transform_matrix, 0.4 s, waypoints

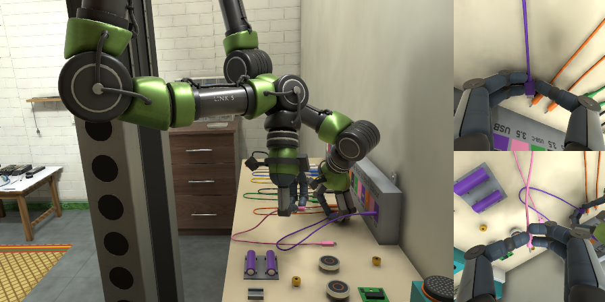R 290 -107 902, 19 21 -96, 24 94 26, 0, tips 0 -8 125, 12 7 129, -12 9 130. L 379 77 799, -1 1 -100, -58 81 1, 11, tips 0 16 128, 12 -11 130, -12 -13 130. Base. Camera 297 -780 1225, -20 94 -27, 98 20 -5
right matrix: -0.953 0.238 0.189 0.290 0.276 0.937 0.214 -0.107 -0.126 0.256 -0.958 0.902; gripper: 0.000; thumb: 0.000 -0.008 0.125; index: 0.012 0.007 0.129; middle: -0.012 0.009 0.130
left matrix: -0.814 -0.582 -0.006 0.379 -0.582 0.813 0.013 0.077 -0.002 0.014 -1.000 0.799; gripper: 0.011; thumb: 0.000 0.016 0.128; index: 0.012 -0.011 0.130; middle: -0.012 -0.013 0.130
base: 0.000 0.000 0.000

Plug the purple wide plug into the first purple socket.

right matrix: -0.953 0.238 0.188 0.290 0.276 0.937 0.214 -0.107 -0.125 0.256 -0.959 0.902; thumb: 0.000 0.009 0.112; index: 0.012 -0.009 0.118; middle: -0.012 -0.008 0.119
left matrix: -0.814 -0.580 -0.006 0.379 -0.580 0.814 0.008 0.077 0.000 0.010 -1.000 0.795; gripper: 0.012; thumb: 0.000 0.017 0.129; index: 0.012 -0.007 0.130; middle: -0.012 -0.014 0.130
